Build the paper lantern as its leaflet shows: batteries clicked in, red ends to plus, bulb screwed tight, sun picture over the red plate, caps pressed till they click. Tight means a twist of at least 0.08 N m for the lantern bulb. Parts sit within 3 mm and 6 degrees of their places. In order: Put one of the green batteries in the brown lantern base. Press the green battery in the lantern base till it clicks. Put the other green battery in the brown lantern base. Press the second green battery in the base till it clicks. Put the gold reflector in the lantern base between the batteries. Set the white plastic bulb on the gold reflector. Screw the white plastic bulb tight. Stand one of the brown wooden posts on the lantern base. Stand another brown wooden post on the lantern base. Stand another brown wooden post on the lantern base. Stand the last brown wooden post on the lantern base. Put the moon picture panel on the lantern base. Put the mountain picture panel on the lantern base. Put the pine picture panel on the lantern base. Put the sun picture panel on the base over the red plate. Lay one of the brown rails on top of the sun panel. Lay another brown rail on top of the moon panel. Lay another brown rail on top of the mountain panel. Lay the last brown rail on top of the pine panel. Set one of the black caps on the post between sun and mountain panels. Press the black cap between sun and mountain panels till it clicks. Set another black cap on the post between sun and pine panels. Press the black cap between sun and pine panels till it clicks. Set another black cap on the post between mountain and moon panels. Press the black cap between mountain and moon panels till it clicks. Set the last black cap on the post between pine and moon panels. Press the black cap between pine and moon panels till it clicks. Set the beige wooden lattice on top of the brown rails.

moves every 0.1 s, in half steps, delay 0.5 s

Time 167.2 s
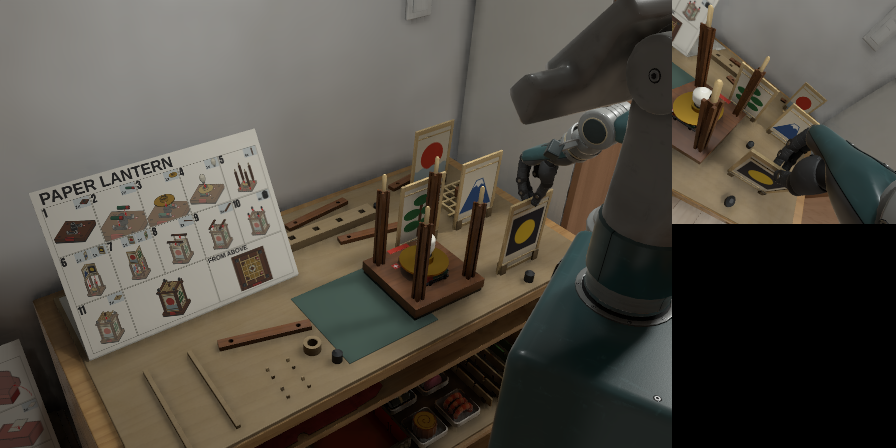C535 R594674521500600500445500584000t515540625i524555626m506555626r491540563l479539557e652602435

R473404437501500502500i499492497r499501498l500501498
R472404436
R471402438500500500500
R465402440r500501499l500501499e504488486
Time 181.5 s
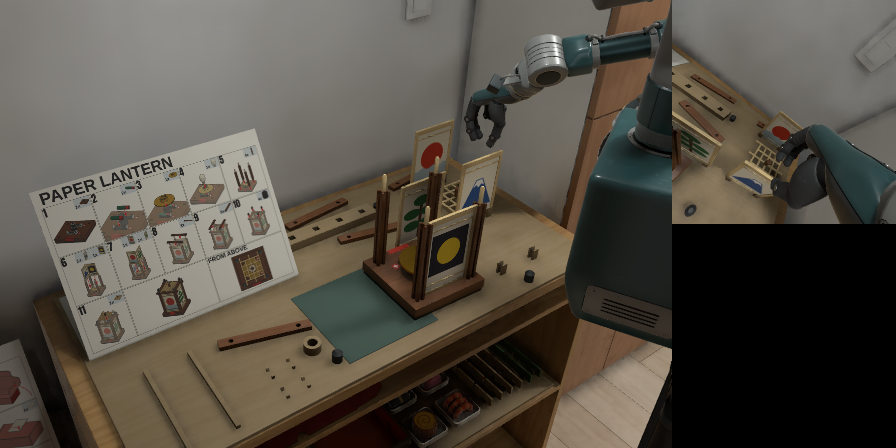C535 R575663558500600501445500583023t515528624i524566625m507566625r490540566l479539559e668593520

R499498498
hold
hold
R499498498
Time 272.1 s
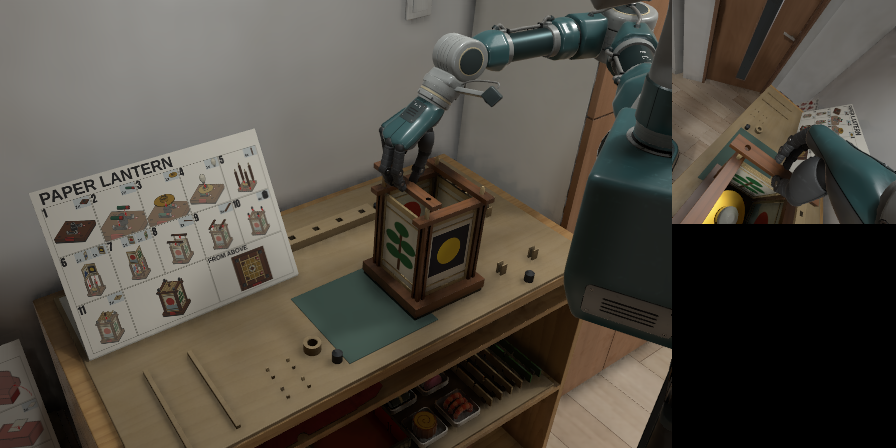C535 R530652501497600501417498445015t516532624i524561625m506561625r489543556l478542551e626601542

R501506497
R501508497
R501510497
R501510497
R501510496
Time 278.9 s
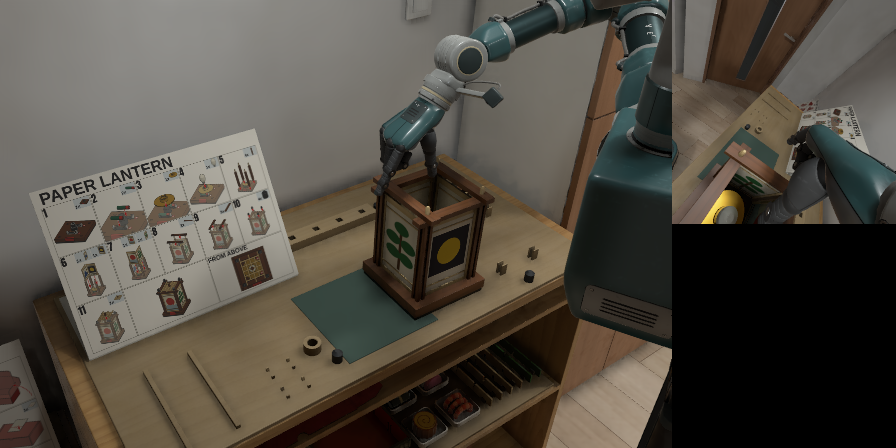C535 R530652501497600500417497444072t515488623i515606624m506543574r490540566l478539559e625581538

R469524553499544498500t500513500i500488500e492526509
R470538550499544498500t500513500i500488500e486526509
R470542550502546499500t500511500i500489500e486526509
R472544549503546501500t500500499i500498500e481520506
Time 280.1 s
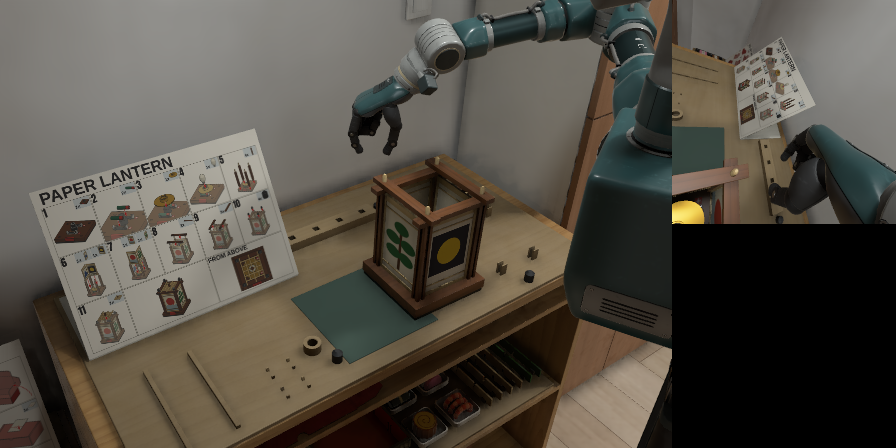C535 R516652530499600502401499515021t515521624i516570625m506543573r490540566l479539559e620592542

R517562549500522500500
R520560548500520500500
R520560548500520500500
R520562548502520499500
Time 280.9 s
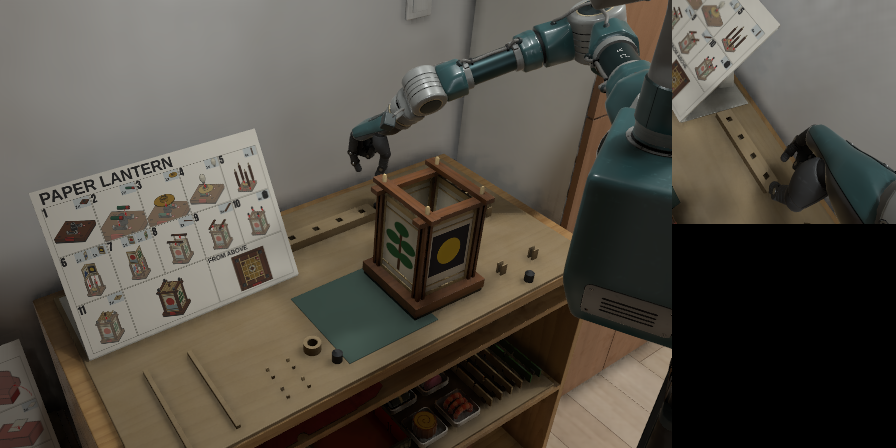C535 R517679554500600501417500556019t515523624i515571626m506544574r490540566l479539560e616601543

R510550524
R505540509502504499500
R502522499
hold
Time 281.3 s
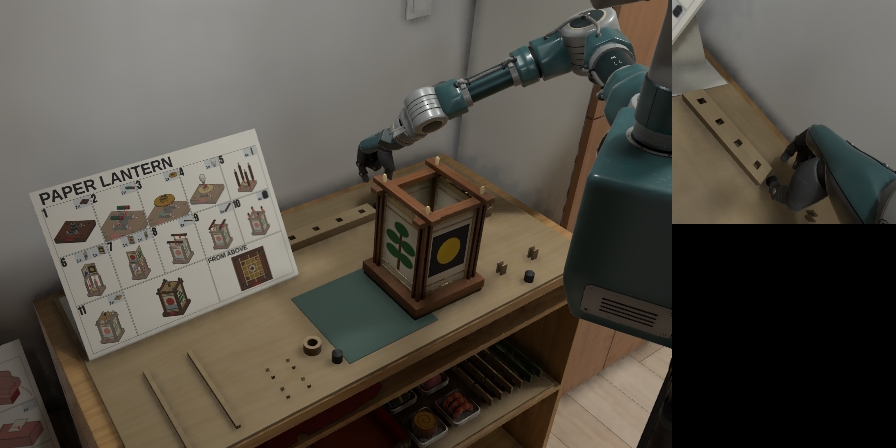C535 R522692565500600501426499567019t515523624i515570626m506544574r490540566l479539560e615607544

hold
hold
hold
R499512498
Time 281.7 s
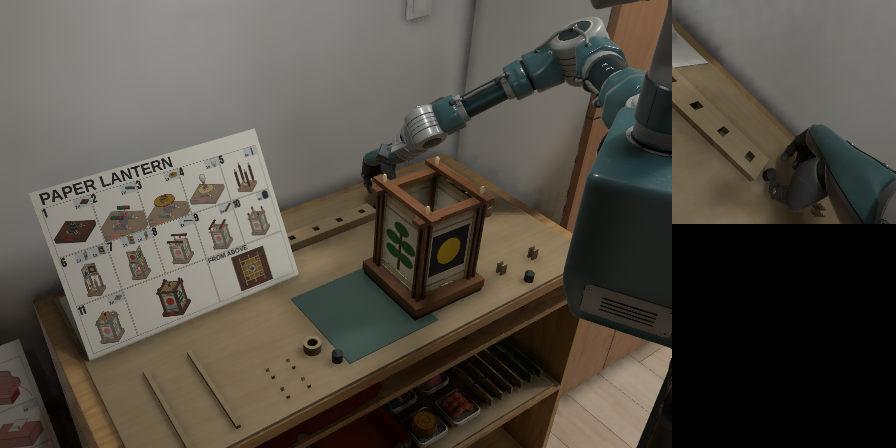C535 R524704571501600501431500573019t515523624i515570626m506544574r490540566l479539560e611611544

R499526498499502503500
R499530498
R499524498
hold
R501502497
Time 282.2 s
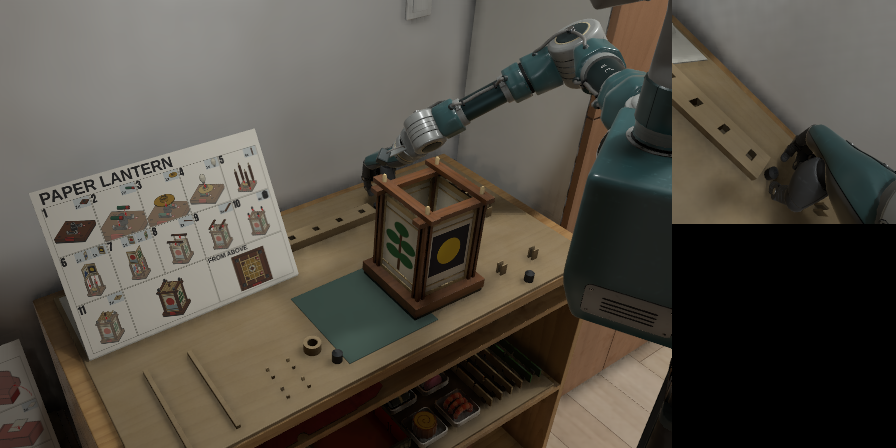C535 R524705571501600501431499573019t515523624i515570626m506544574r490540566l479539560e611612544

R501498497
hold
Rt500504500i500496500
Rt500506500i500494500
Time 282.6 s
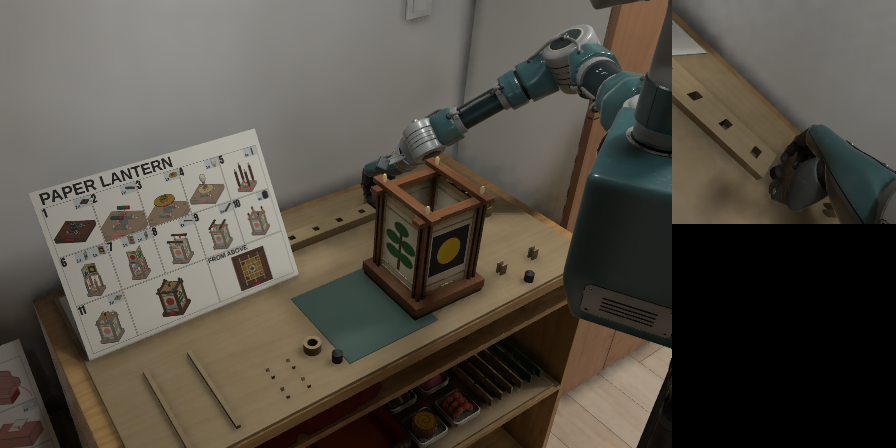C535 R524711572500600501432499573019t515523624i515570626m506544574r490540566l479539560e609615544

Ri500494500
Rt499505500i500494500
Rt500504500i501494500
Rt500504500i501494500
Rt500501500i500498500
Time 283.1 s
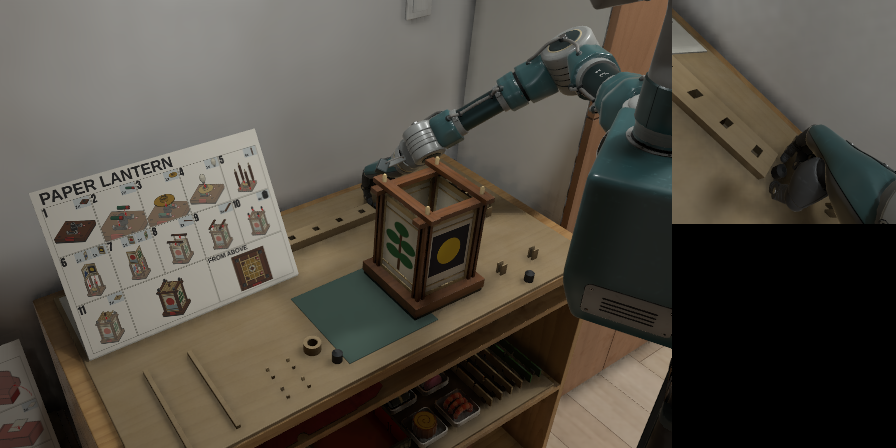C535 R524711571500600501432499573016t515525624i515569626m506544574r490540566l479539560e609615544

Rt501507498i501492497m500500499r500500499l500500499
Rt501514496i502486495m500500497r500500497l501500497
Rt502518494i503483493
R503494495i503484494m500500497r500500497l501501497
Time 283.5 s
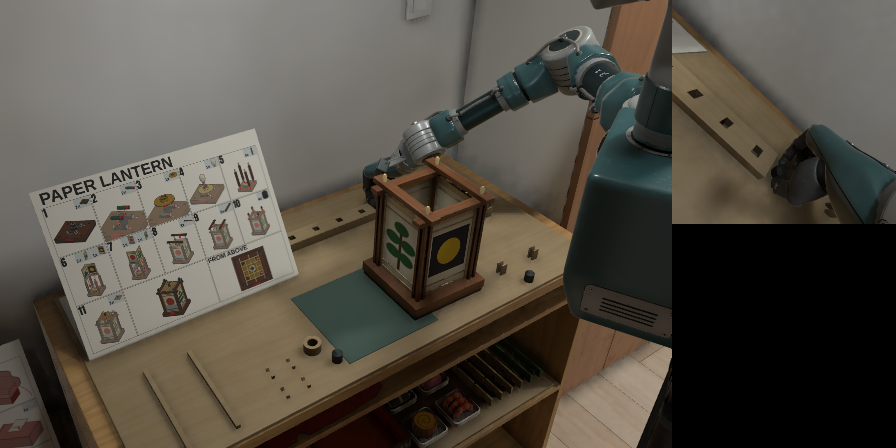C535 R524711571500600501432499573008t515530625i516562626m506544574r490540566l479539560e609615544

R507478489t501518494i503483494m500500497r500500497l501500497
R510458480500498500500m500500497r500500497l501500498
R518440458500484500500m500500497r500500497l500500498e545470502
R521422442500466500500e559466499
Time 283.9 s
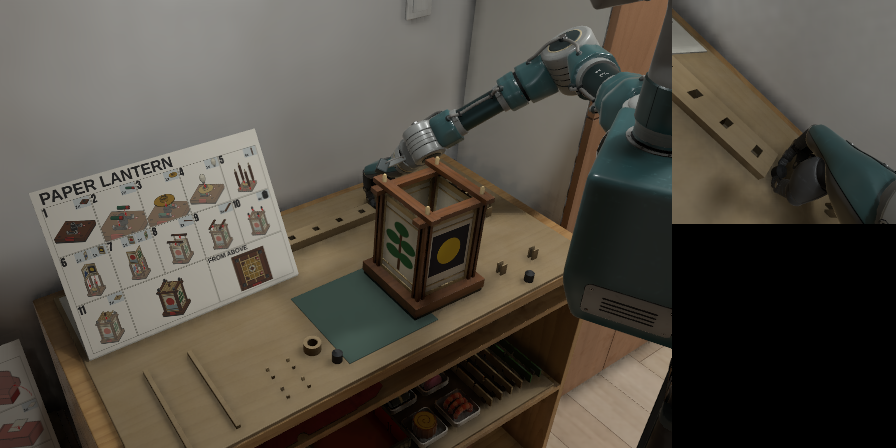C535 R524711571500600501432499573006t515531624i516560625m506544572r490540564l479539558e609615544

R519406445500454500500t502517495m500500497r500501497l500500498e573474497
R510392454500446500500e570478489
R506386460500442500500m500500497l500501498
R502382461498442501500
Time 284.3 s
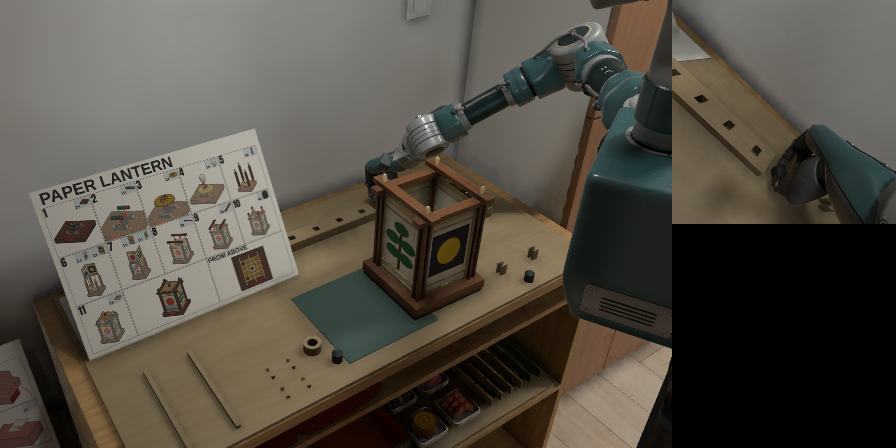C535 R525705569499600501431499572005t515532624i516560626m506544569r490540561l479539555e612613544

R502382461498442501500m500501498r499501499
R504382461498442501500
R514388453498444501500m500501499r500501499l500501499
R528398444498448501500
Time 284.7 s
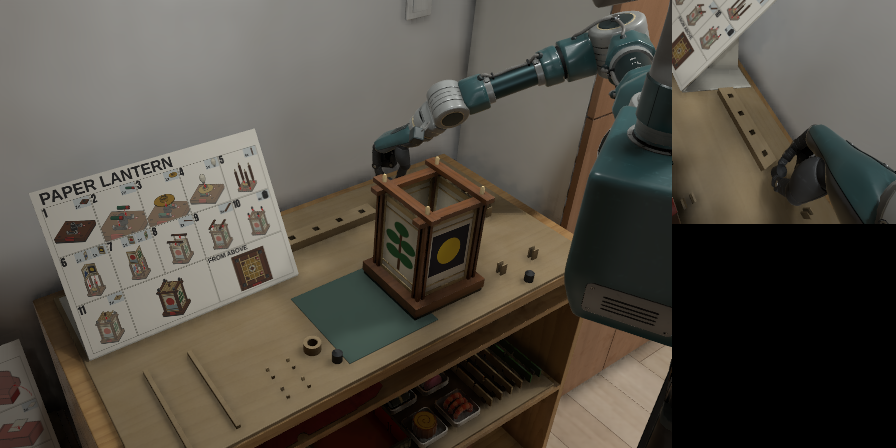C535 R529684558499600501410499544005t515532624i516560626m506544566r490541558l479539553e627607542

R552426434498462501500
R569456428499478498500r500501499
R572482431499490498500
R561502444e561528473
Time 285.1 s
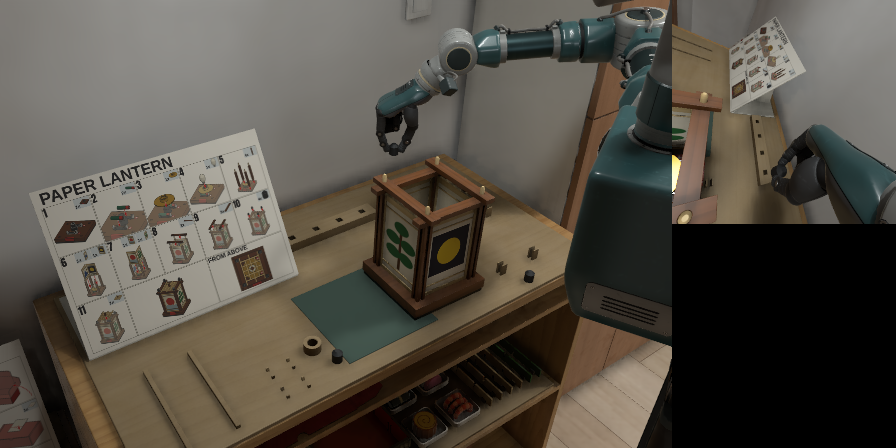C535 R529660550499600500400499504005t515532624i516560626m506545563r490542557l478541552e634604540

R539520466e540524480
R516528484e517514488
R503522495e504504494
Re501502497
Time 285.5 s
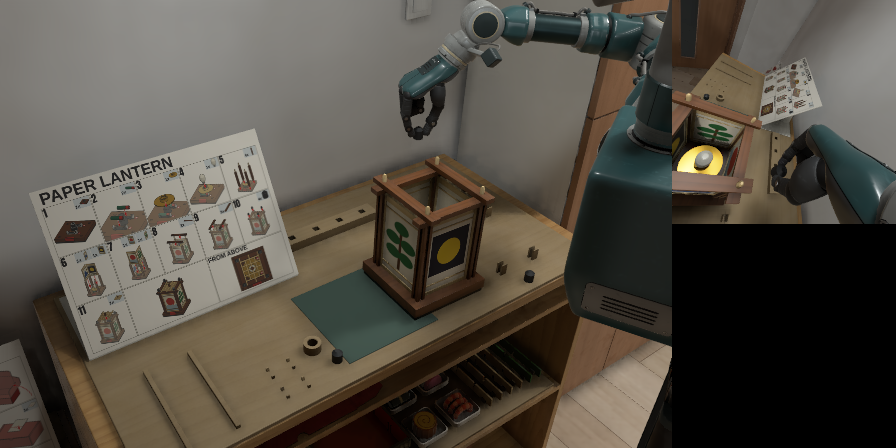C535 R541646536498600500402498480006t515532624i516560626m506545563r490542556l478541551e643605537

hold
hold
hold
R502502499499500503500
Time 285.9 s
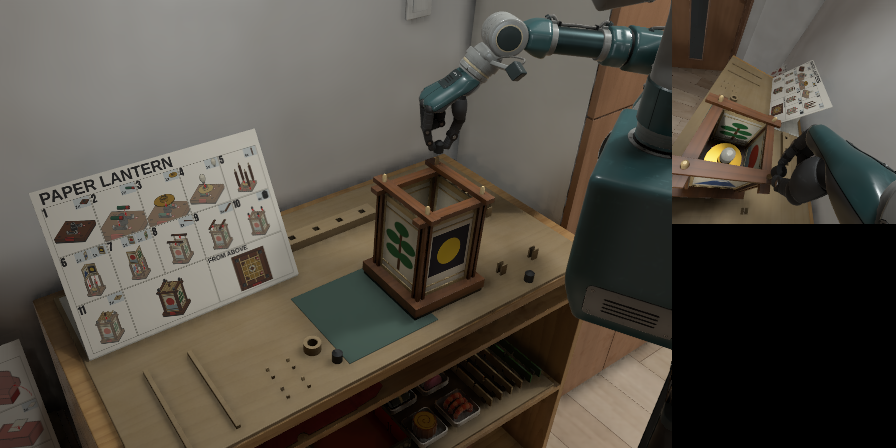C535 R548650530499600499402499479006t515532624i516560626m506545563r490543556l478541551e652610533

R502506499497500505500
R504508499
R503508497
R501508497
R499508498
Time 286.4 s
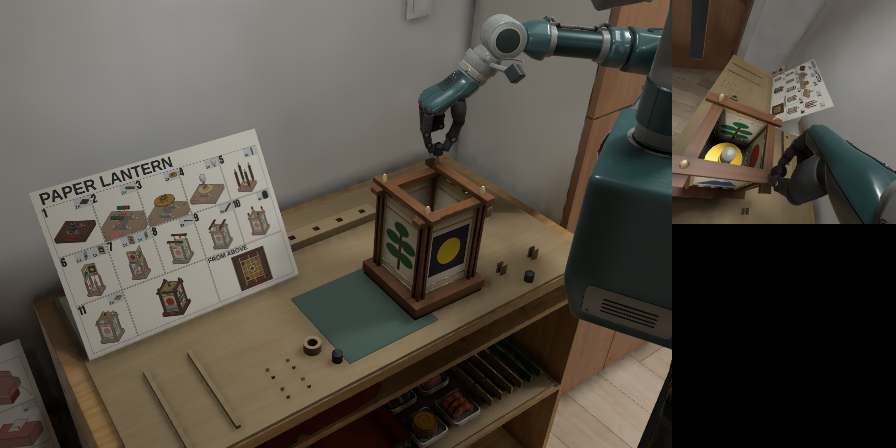C535 R548651530499600499402499479006t515532624i516560626m506545563r490543556l478541551e652610533

R501508497
R501508497
R501508496
R501508496
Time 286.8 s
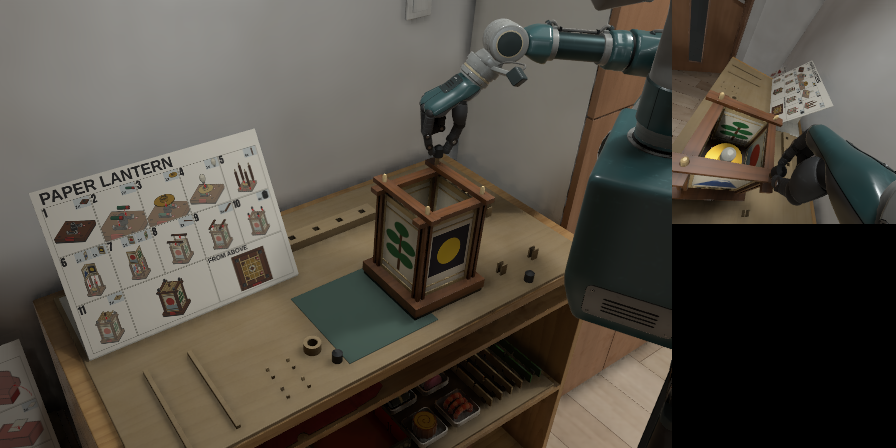C535 R548653531497600498402496479006t515532624i516560626m506545563r490543556l478541551e653610533

hold
hold
hold
Rt501509497i501491497
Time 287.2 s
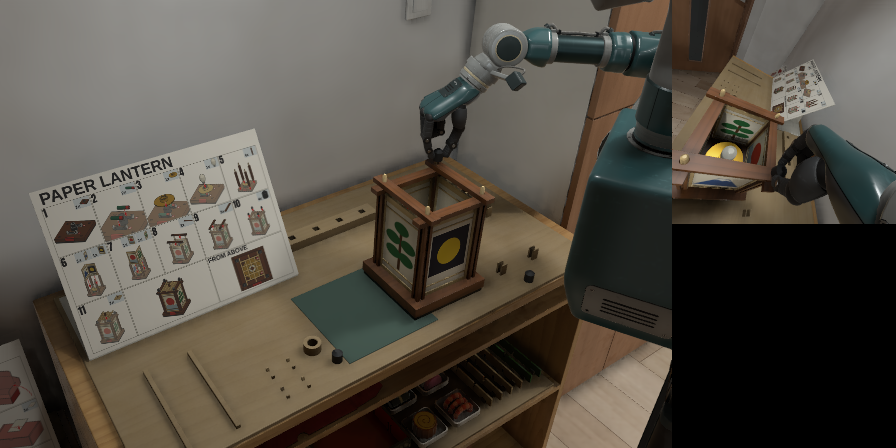C535 R548655531497600498402496479006t515532624i516560626m506545563r490543556l478541551e653610532

Rt501500500i500499500
Rt500499500i500501500
Rt500499500i500502500
Rt500498500i500502500
Rt500498500i500502500
Rt500496500i500505500m500498503r500500503l500500502
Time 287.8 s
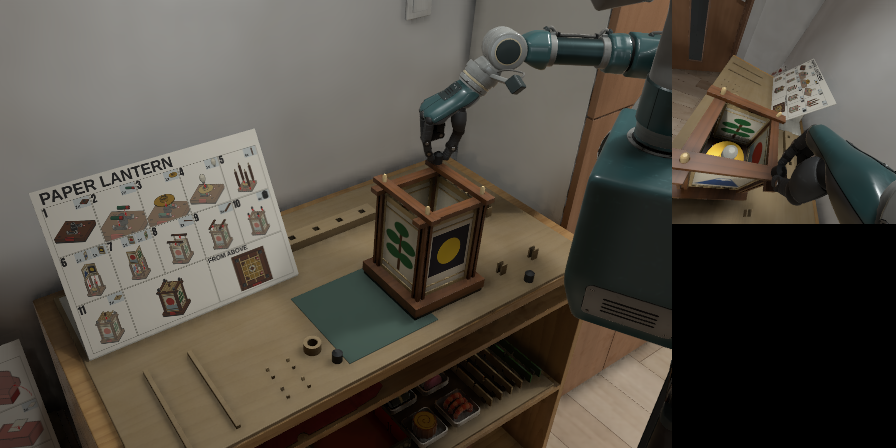C535 R548656531497600498402496479006t516532624i516560626m506545563r490543556l478541551e654610532

Rt499497500i499504500m500499504r500499503l500499503
Rm500499507r500498507l501498506
Rr500499504l500499503
R499492498m500500502l500500502
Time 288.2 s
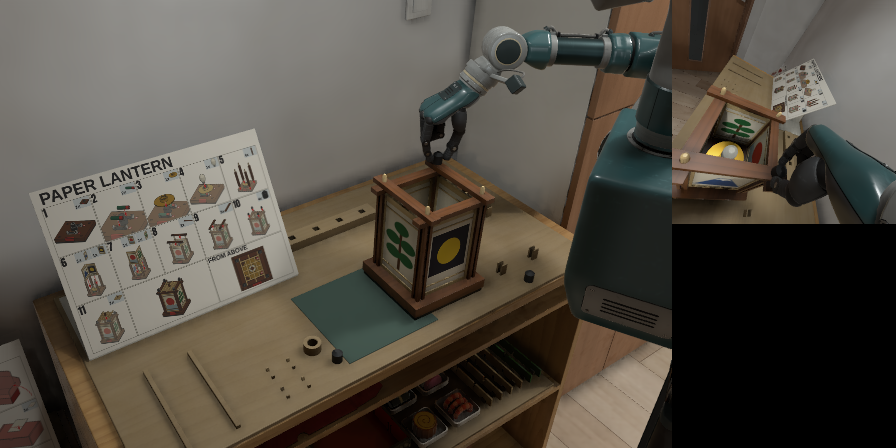C535 R548656531497600498402496479010t516529625i516563626m506545563r490543556l478541551e654610532

R501478497m500500502r500500502l500500502
R501472497503500497500m500500502
R501474496504500494500r500500502
R499482496504500494500m500500502r500500502l501500502
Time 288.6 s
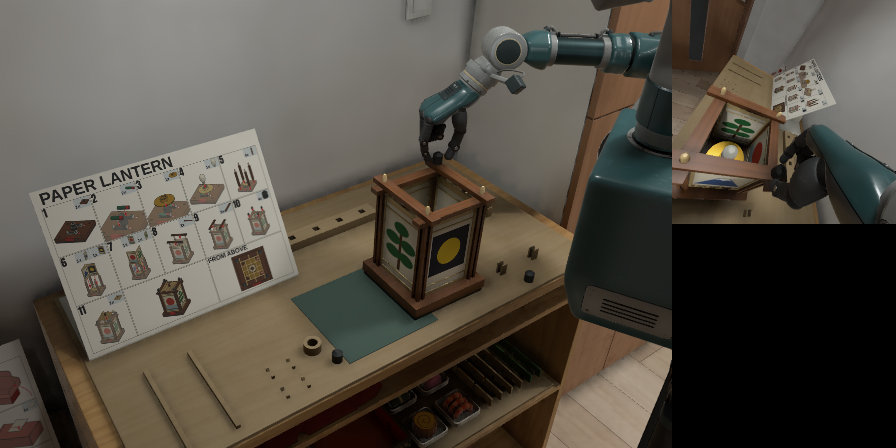C535 R548656531497600498402496479015t515526625i515567626m507544568r490541560l478540554e654610532

Rm500500502
R501498497
Rr500499501
hold
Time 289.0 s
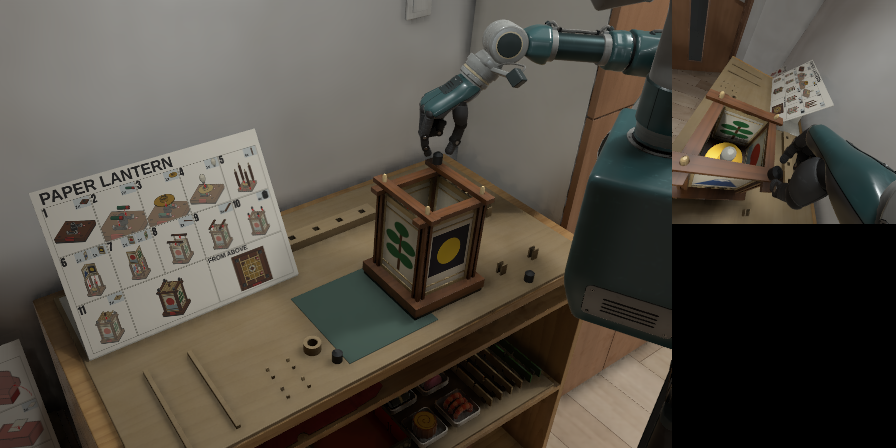C535 R548652531497600499402497479015t515526625i515567626m507543571r490541563l478540558e653610533

Rt500506500i500493500l500499500
hold
Rt500506500i501492500
Rt500505500i501492500
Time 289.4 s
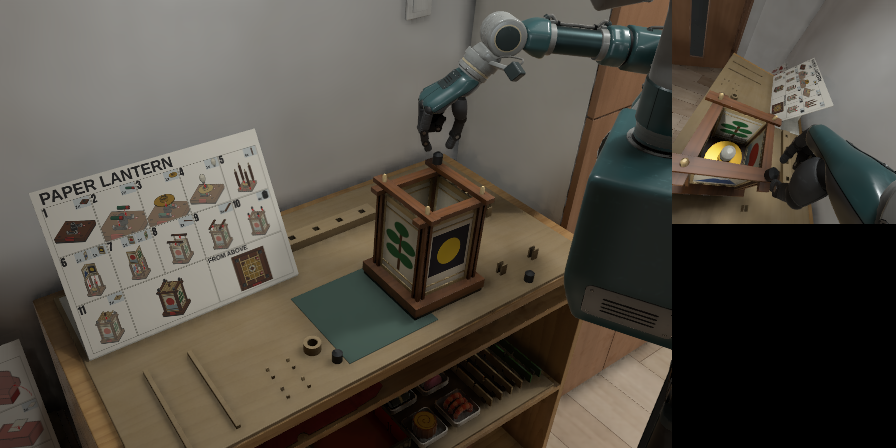C535 R548650531500600500402500479015t515526625i515567626m507543573r490541565l479540559e652609533

Rt500505500i501493500
Rt500505500i501492499
Rt500505500
Rt500505500
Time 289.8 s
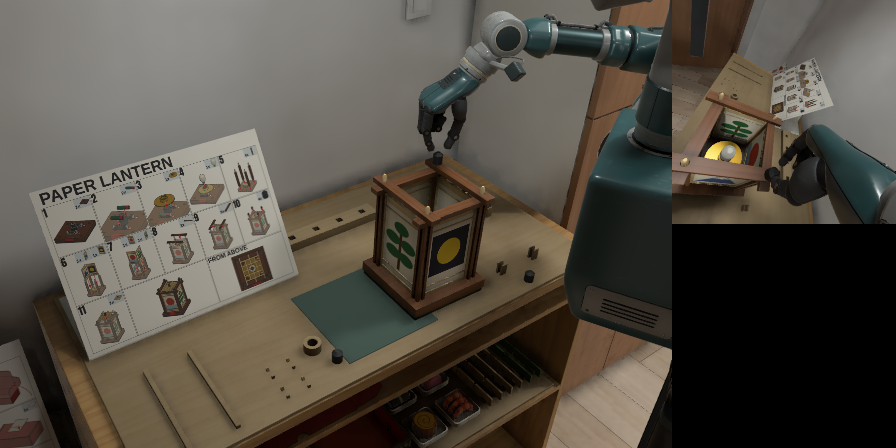C535 R548650531500600500402500479006t515532625i515560626m507543574r490540566l479539559e652609533

R501502496t500506500
R501506496t500505498i501495498
R501510497t500506498i501493498m500500497r500500497l500501498
R501510497i501494498l501500497
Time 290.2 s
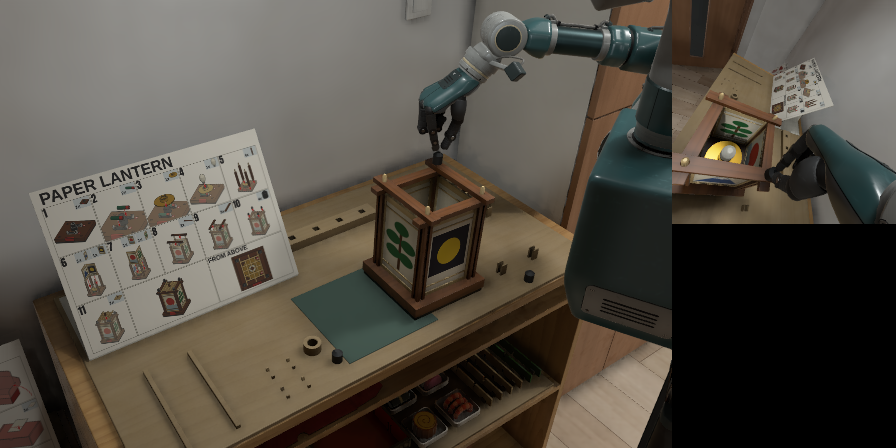C535 R548650531500600500402500479000t515537625i516552626m507543574r490540566l479539559e652609533

R501510497m500500497r500500497l501500497
R501512497t502515494i503486494m500500498r500501498l500501498
R501516497t503525489i505477489m500500497r500501498l500501498
R501520497t503527487i504473485m500500497r500500497l500500498
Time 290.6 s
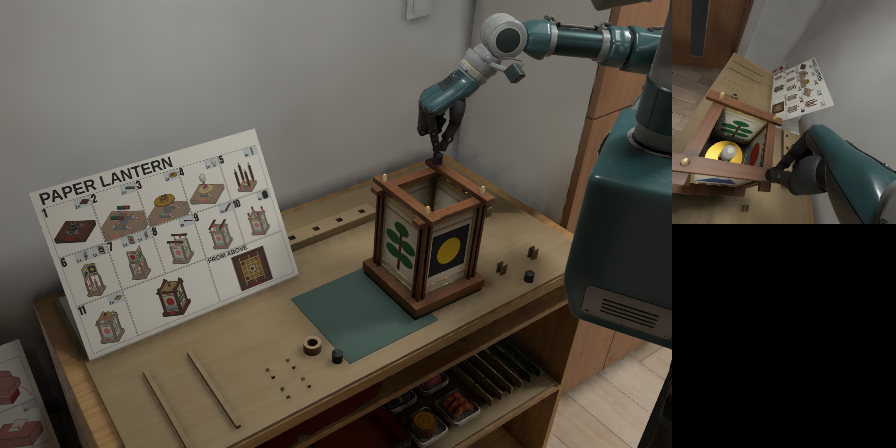C535 R548651531500600500402500479000t515540625i517551625m507543574r490540566l479539559e652609533

R503524497t502521491i501479489m500500497r499500497l500501498
R504528499t503515494i502484493l500501498
R500500500499500498500t503510497i501490496r500501499l500501499
R502500499t503508498i501493498m500500501r500501501l500500501
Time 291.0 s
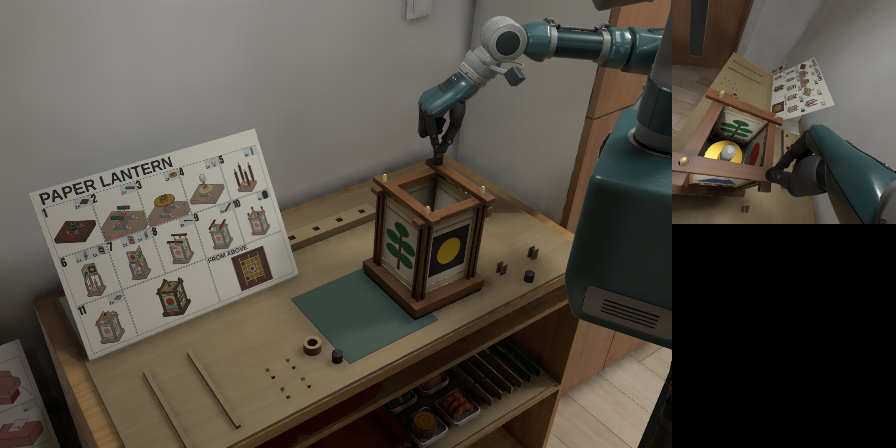C535 R548652531499600500402499480000t516540624i520549625m507544570r491540562l479540556e652609533

Ri501494498m500500502r500501502l501499502
Rt502507498i501496499m500500503r500500502
Rt502505499i499500500m500500503r500499503l500499502
Rt502506499i500498500m500500503r500499503l500499503
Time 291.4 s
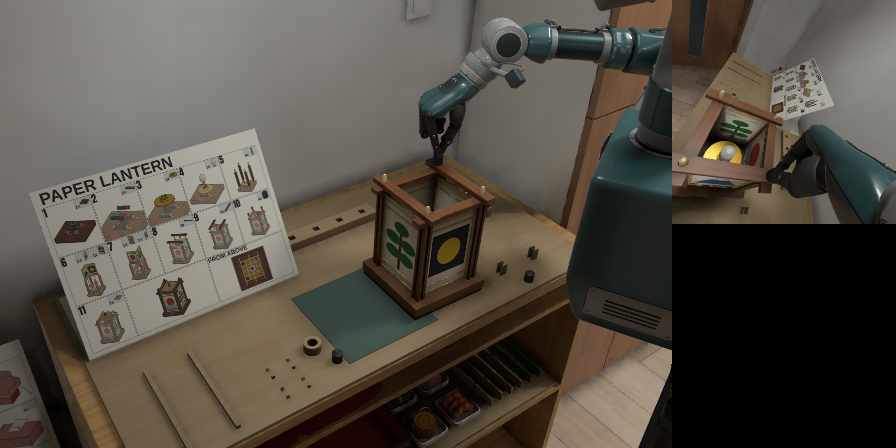C535 R548652531499600501402499479000t513540624i518548625m507544566r490540559l478541553e652610533

R503490497t502505499i500499500m500500503l500500502
R508468497502498499500t501497500i499507501r500500502l500500502
R529458499502490499500t501487500i498516501m500500503r500500502l500500502
R572472501501476497500t501483500i498518500r500500502
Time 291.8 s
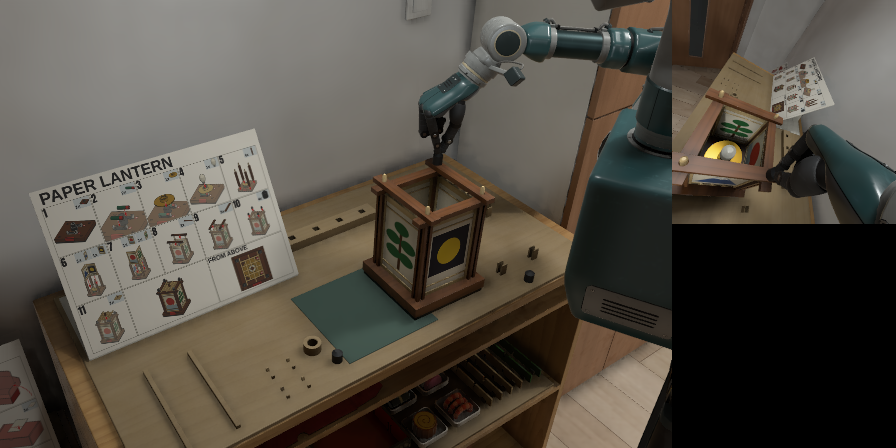C535 R548652531499600500402499480000t514539625i517549625m507543569r490541561l479540555e652610533

R601502506499468498500i499514499
R601538506500466500500
R577572504500474500500e550526456
R540600501499486498500e532520470
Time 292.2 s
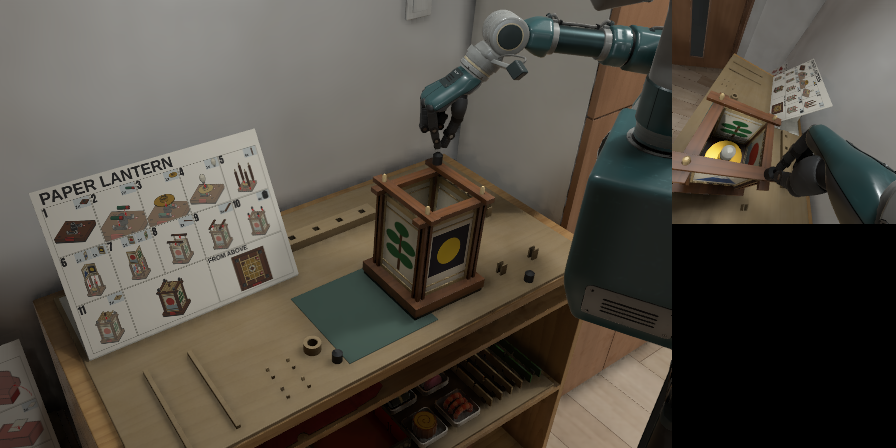C535 R549648531500600501402500478000t514538625i516554626m507543572r490540564l478539558e652610533

R515614499499494498500e515508487
R504620499e502498499
R502620499
R499616498
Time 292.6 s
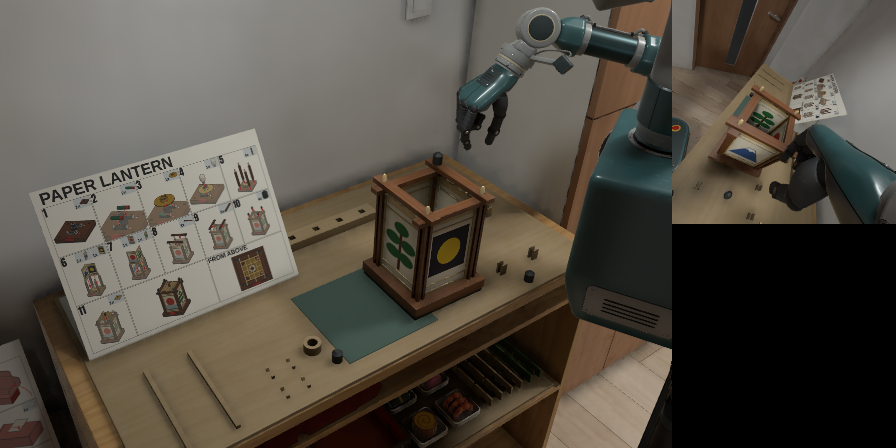C535 R569652532500600501410500457019t515523625i515570625m507543574r490540566l478539559e665615525

R499610498
R501596497e462478532
R501576497e463478529
R501556497e468488524
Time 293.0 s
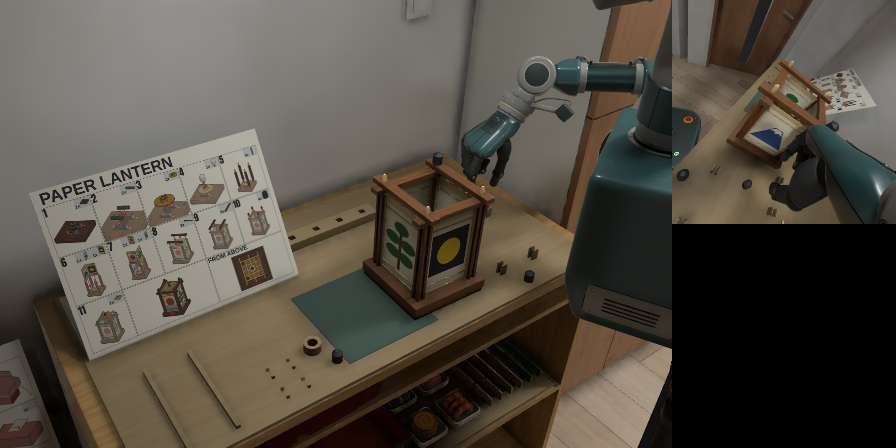C535 R572677532501600500412501453020t515523625i515571625m507543574r490540566l478539559e668617521

R499534498e481496513
Re492498507
hold
R501498496
